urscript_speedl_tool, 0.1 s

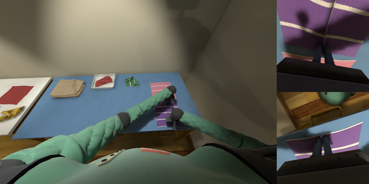R 288 855 293, 0 100 0, -100 0 1, 9. L 293 855 524, 0 100 0, -100 0 1, 12. Base. Camera 1668, 0 79 62, 100 0 0

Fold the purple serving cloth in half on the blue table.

speedl(in_tool([-0.005, 0.000, 0.000, 0.00, 0.02, 0.00]), a=5) # right
rq_move(242) # right
speedl(in_tool([0.005, -0.004, 0.000, 0.00, 0.00, 0.00]), a=5) # left
rq_move(237) # left
set_base([0.000, 0.000, 0.00])
